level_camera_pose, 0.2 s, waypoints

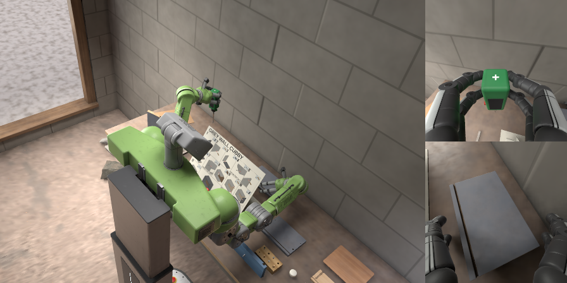R 464 1510 1337, -22 74 63, 94 0 33, 126, tips 19 -90 137, 18 90 136, -18 90 136, -18 -90 136. L 106 1127 1584, 57 43 70, 78 0 -63, 35, tips 19 24 146, 18 -27 145, -18 -26 145, -18 25 146. Base. Camera 2340, 6 67 74, 100 -8 0
R616878584478574563594500533126t500500500i500500500m500500500r500500500 L527782646557543570578500437035t500500500i500500500m500500500r500500500 B500500500

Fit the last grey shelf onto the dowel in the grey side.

R616879584478574563594500533125t500499500 L526782646557543570578500437020t501463481i497550471m498551466r497451471 B500499500
